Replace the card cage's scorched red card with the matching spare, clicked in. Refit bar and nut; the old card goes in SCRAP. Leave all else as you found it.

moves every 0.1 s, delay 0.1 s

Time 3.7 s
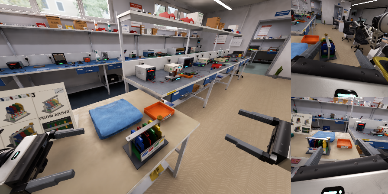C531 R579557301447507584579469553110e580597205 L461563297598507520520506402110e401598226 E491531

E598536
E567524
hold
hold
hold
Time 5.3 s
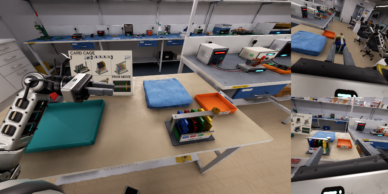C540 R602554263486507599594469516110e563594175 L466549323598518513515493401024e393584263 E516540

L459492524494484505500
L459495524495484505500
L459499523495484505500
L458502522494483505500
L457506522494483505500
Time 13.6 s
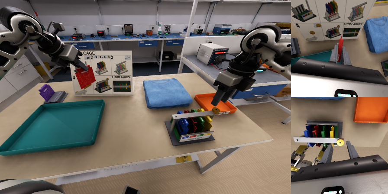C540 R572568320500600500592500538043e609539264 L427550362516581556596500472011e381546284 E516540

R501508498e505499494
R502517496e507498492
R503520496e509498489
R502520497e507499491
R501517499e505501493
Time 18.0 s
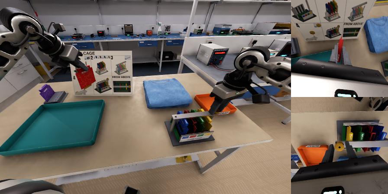C540 R573579319500600500404500474036e612538260 L427550362516581556596500472011e381546283 E516540

R499500500500554500500
R500500500500554500500e501498499
R500500500500554500500
R500500500500554500500
R500500500500554500500
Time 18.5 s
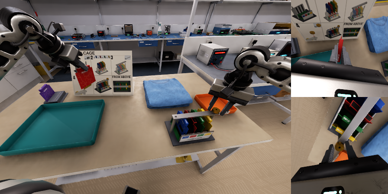C540 R573579319500600500427500568036e612538260 L427550362516581556596501472011e381546284 E516540

R500500500500554500500
R500500500500554500500
R500500500500554500500
R500500500500554500500
R500500500500554500500
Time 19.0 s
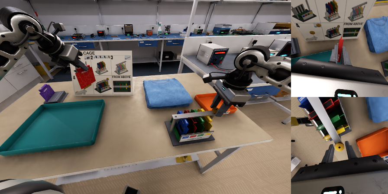C540 R573579319500600500520500598036e612539260 L427550362516581556596500472011e381546284 E516540

R500500500500554500500
R500500500500554500500
R500500500500554500500
R500500500501554500500
R500500500500554500500e501498499
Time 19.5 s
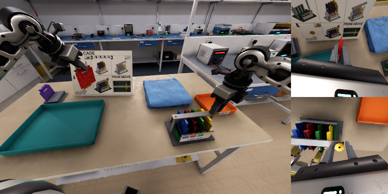C540 R573579319500600500594500533036e612540260 L427550362516581556596500472011e381546284 E516540

R500500500500554500500
R500500500500554499500
R500500500500554500500
R500500500500554500500
R501500500500554500500
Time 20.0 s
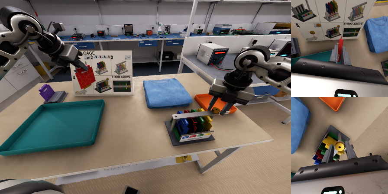C540 R573579319500600500577500436036e612540260 L427550362516581556596501472011e382546284 E516540

R500500500500553500500
R500500500500554500500e500493501
R500500500500554500500
R500500500500554500500e502495498
R500501499500550500500
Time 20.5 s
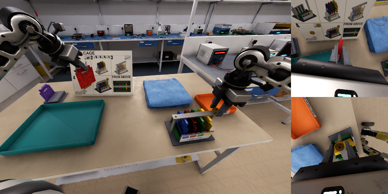C540 R573579319500600500475500403036e612538260 L427550362516581556596500472011e382546284 E516540

R500499500500531500500
R500499500500511500500
hold
hold
R500500500500500500464
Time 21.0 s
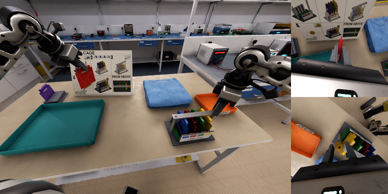C540 R573579319501600500441500419036e612538260 L427550362516581556596501472011e382546284 E516540

hold
hold
hold
R500500500500496500500
R500500500500477500500
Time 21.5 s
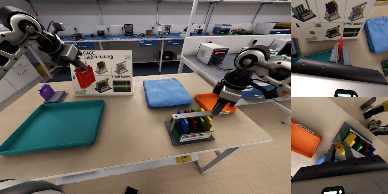C540 R573579319501600500441501419027e612538260 L427550362516581556596500472011e382546284 E516540

R500500500499456500500
R500500500499447500500
R500500500499446500500
R500500500499446500500
R500500500499446500500
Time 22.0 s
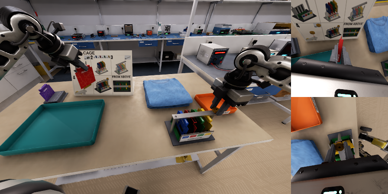C540 R573579319501600500522500403027e612538260 L427550362516581556596501472011e382546284 E516540

R500500500499446500500
R500500500499446500500
R500500500499446499500
R500500500499446499500
R500500500499446499500
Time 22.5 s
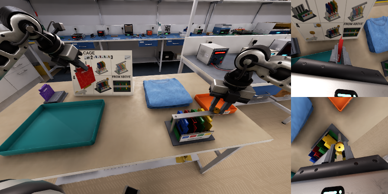C540 R573579319501600500595500469027e612537260 L427550362516581556596501472011e382546284 E516540

R500500500499446499500
R500500500500446499500
R500500500500446500500
R500500500500446500500
R500500500500446499500e501495499
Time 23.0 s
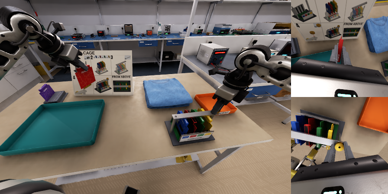C540 R573579319500600501569499572027e612537260 L427550362516581556596501472011e382546284 E516540

R500500500500446499500
R500500500500446500500
R500500500500446500500
R500500500500446500500
R500500500499446500500
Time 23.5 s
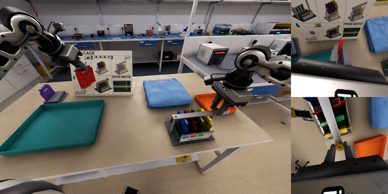C540 R573579319500600501474499596027e613536259 L427550362516581556596500472011e381546284 E516540

R500500500499446499500
R500500500500446499500
R500500500499446500500
R500500500499446500500
R500500500500446500500
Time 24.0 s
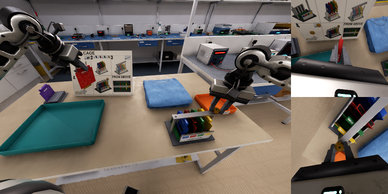C540 R573579319500600500407500537027e613536260 L427550362516581556596501472011e381546284 E516540

R500500500500446499500
R500500500500449499500
R500500500500468500500
R500500500500489500510
hold
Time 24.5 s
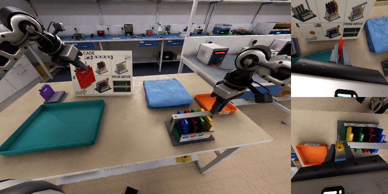C540 R573579319500600500409500459035e613536260 L427550362516581556596501472011e381546284 E516540

hold
hold
R500500500500504500500
R500500500500523500500
R500500500500543500500
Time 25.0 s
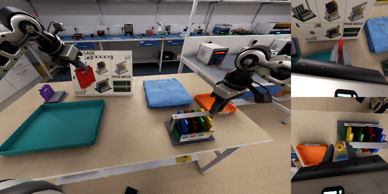C540 R573579319500600500406500466037e613536260 L427550362516581556596501472011e381546284 E516540

R500500500500552500500e501497499
R500500500500554500500
R500499500500554500500
R500500500500554500500
R500500500501554500500
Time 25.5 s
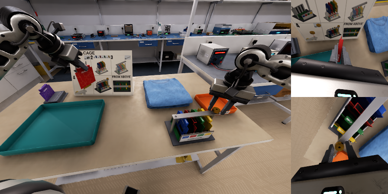C540 R573578319500600500420500560037e612535260 L427550362516581556596501472011e382546284 E516540

R500500500501554500500
R500500500500554500500
R500500500500554500500
R500500500500554500500
R500500500501554500500
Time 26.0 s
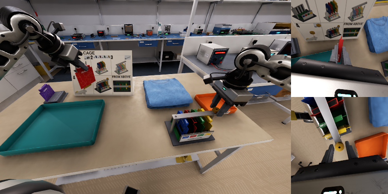C540 R573579319501600500520500598037e612536260 L427550362516581556596500472011e382546284 E516540

R500500500501554500500
R500500500501554500500
R500500500500554500500
R500500500500554500500e500499500
R500500500500554500500
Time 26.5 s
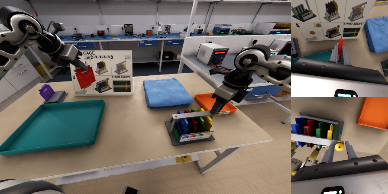C540 R573579319501600500594499534037e612537260 L427550362516581556596500472011e381546284 E516540

R500500500501554500500
R500500500501554500500
R500500500500554500500
R500500500500554500500
R500500500501554500500e501498499
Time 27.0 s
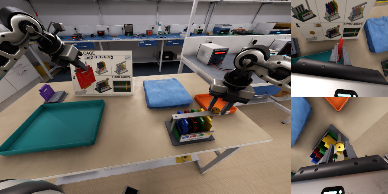C540 R573579319501600500577499437037e612538260 L427550362516581556596500472011e381546284 E516540

R500500499501554500500
R500500500500554500500
R500500500500554500500
R500500500500554500500
R500500500500554500500
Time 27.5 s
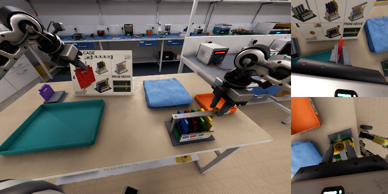C540 R573578319501600500485500401037e612538260 L427550362516581556596501472011e382546284 E516540

R500500500501550500500
R500500500501531500500
R500500500500511500500
hold
hold
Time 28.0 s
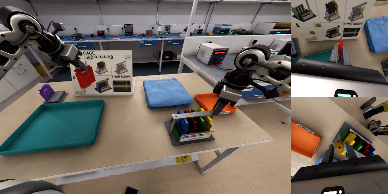C540 R573579319501600500441500419037e612538260 L427550362516581556596500472011e382546284 E516540

R500500500500499500463
hold
hold
hold
R500500500500497500500
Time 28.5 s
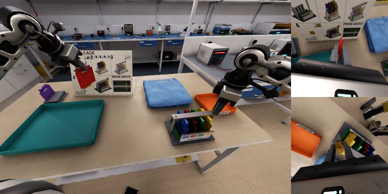C540 R573579319501600500441500419026e612538260 L427550362516581556596500472011e382546284 E516540

R500500500500478500500
R500500500500457501500
R500500500499447500500
R500500500499446500500
R500500500499446500500
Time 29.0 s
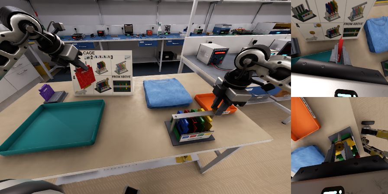C540 R573579319501600500502500400026e612538260 L427550362516581556596501472011e382546284 E516540

R500500500499446500500
R500500500499446500500
R500500500499446500500
R500500500499446500500e501495499
R500500500500446500500
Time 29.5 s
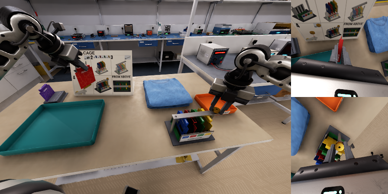C540 R573578319500600500586500450026e612538260 L427550362516581556596500472011e382546284 E516540

R500500500500446500500
R500500500500446500500
R500500500500446500500
R500500500500446500500
R500500500499446499500
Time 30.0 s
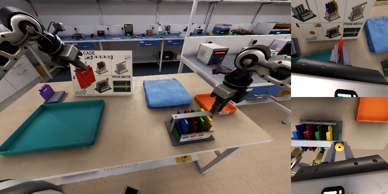C540 R573579319500600500582500557026e612537260 L427550362516581556596501472011e381546284 E516540

R500499500499446499500
R500499500500446500500
R500499500500446501500
R500499500499446500500
R500499500499446500500
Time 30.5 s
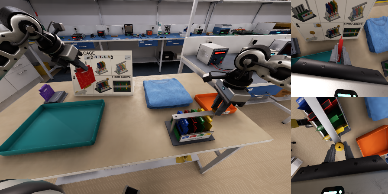C540 R573579319501600500504499600026e612537260 L427550362516581556596501472011e381546284 E516540

R500499500499446500500
R500499500499446500500
R500499500499446500500
R500499500499446500500
R500499500499446500500
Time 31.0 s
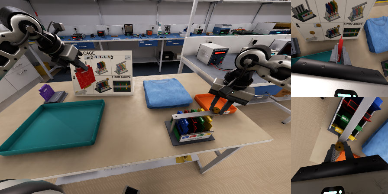C540 R573579319500600500417500555026e612536260 L427550362516581556596501472011e381546284 E516540

R500499500500445500500
R500499500500445500500e501495499
R500499500500450500500
R500499500500469500500
R500499500500489500510
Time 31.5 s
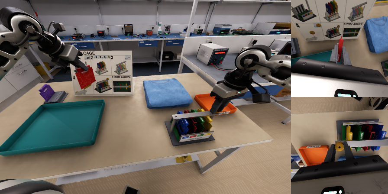C540 R573579319500600500408500461026e613535260 L427550362516581556596500472011e381546284 E516540

hold
hold
hold
R500501500500504499500
R500501500500523500500
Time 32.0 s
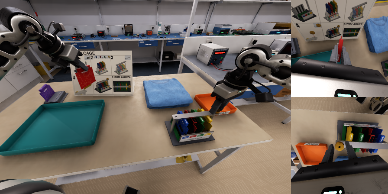C540 R573578319500600500408500460036e613535260 L427550362516581556596500472011e381546284 E516540

R500500500500543500500
R500500500500552500500
R499500500500554500500
R500500499500554500500
R500500499500554500500
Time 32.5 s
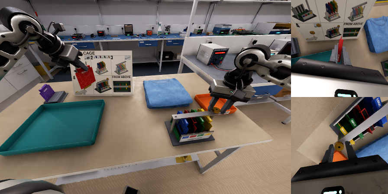C540 R573578319501600500414500551036e612536260 L427550362516581556596501472011e381546284 E516540

R500500500501554500500
R500500500501554500500
R500500500500554500500
R500500500500554500500
R500500500501554500500e501498499
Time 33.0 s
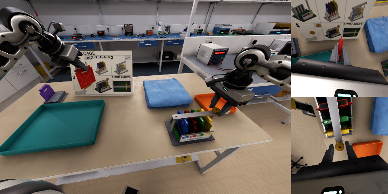C540 R573578319501600500489500599036e612537260 L427550362516581556596501472011e381546284 E516540

R500500500501554500500
R500500500500554500500
R500500500500554500500
R500500500500554500500
R500500500500554500500
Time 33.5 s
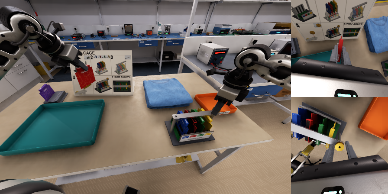C540 R573578319501600500585499552036e612536260 L427550362516581556596501472011e382546284 E516540

R500500500501554500500
R500500500501554500500
R500500500500554500500
R500500500500554500500
R500500500500554500500
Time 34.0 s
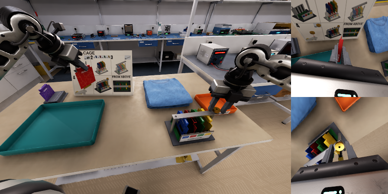C540 R573578319500600500593500463036e612537260 L427550362516581556596500472011e382546284 E516540

R500500500500554500500e501497499
R500500500500554499500
R500500500500554499500
R500500500501554500500
R500500500501554500500
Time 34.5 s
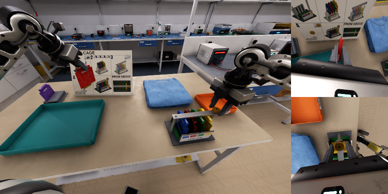C540 R573578319501600500516500401036e612537260 L427550362516581556596501472011e382546284 E516540

R500500500500554500500
R500500500500550500500
R500500500500531500500
hold
hold
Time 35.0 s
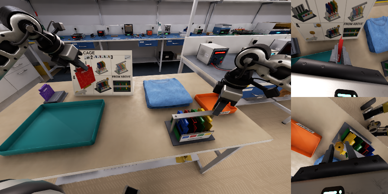C540 R573578319501600500441500419036e612538260 L427550362516581556596500472011e382546284 E516540

R500500500500500500500
hold
hold
R500500500500500500464
hold
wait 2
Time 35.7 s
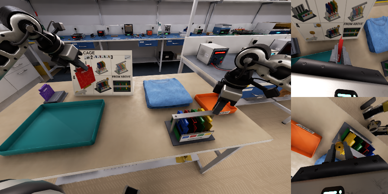C540 R573578319501600500441500419025e612538260 L427550362516581556596500472011e382546284 E516540

R500500500500496500500
R500500500500477500500
R500500500500457500500
R500500500500448500500
R500500500499446500500
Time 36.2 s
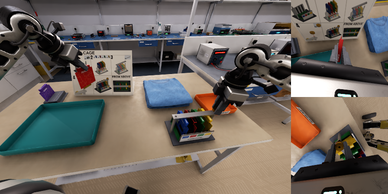C540 R573578319501600500491500400025e612537260 L427550362516581556596500472011e382546284 E516540

R500500500499446500500
R500500500499446501500
R500500500499446501500
R500500500499446500500
R500500500500446500500
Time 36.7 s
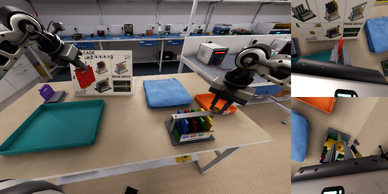C540 R573578319500600500574500433025e612537260 L427550362516581556596501472011e382546284 E516540

R500500500500446500500
R500500500499446500500e501495499
R500500500499446500500
R500500500500446500500
R500500500500446500500
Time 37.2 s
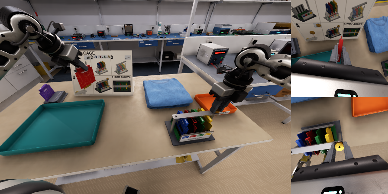C540 R573578319500600500596500529025e612536260 L427550362516581556596500472011e382546284 E516540

R500500500500445500500
R500500500500445500500
R500500500499446500500
R500500500499446500500
R500500500500446500500
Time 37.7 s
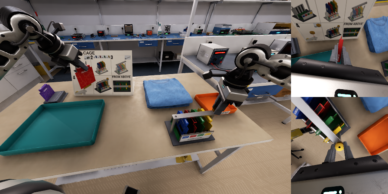C540 R573578319501600500514500599025e612536260 L427550362516581556596501472011e382546284 E516540

R500500500500446500500
R500500500499446500500
R500499500499446500500
R500499500499446500500
R500499500499446500500
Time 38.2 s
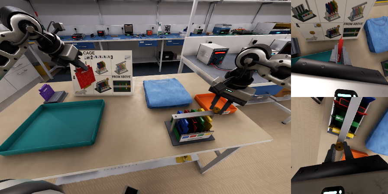C540 R573578319500600500429500571025e612536260 L427550362516581556596501472011e382546284 E516540

R500499500499446500500
R500499500499446500500
R500499500499446500500
R500499500500450500500e501496499
R500499500500469500500
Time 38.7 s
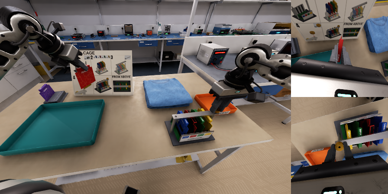C540 R573578319500600500403500477025e612536260 L427550362516581556596501472011e382546284 E516540

R500499500500489499511
hold
R500500500500500500500
hold
R500500500500504500500
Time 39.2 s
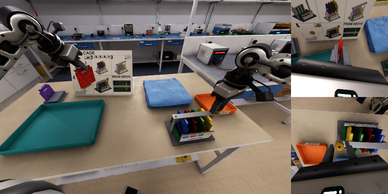C540 R573578319500600500409500459036e612535260 L427550362516581556596500472011e382546284 E516540

R500500500500523500500
R500500500500543500500
R500500500500552500500
R500500499500554500500
R500501499500554500500
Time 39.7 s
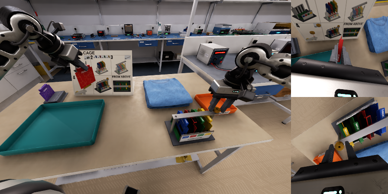C540 R573578319500600500403500523036e612535260 L427550362516581556596500472011e382546284 E516540

R500501500500554500500
R500500500500554500500
R500500500500554500500
R500500500501554500500
R500500500501554499500
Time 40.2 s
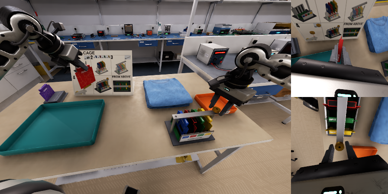C540 R573578319500600500469500595036e612536260 L427550362516581556596500472011e382546284 E516540

R500500500500554500500e500498500
R500500500500554500500
R500500500500554500500
R500500500501554500500
R500500500501554500500
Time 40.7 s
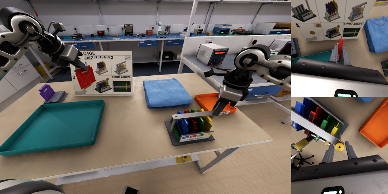C540 R573578319500600499566500575036e612537260 L427550362516581556596500472011e381546283 E516540

R500500500500554500500
R500500500500554500500
R500500500500554500500
R500501500500554499500
R500501500500554499500e501498499
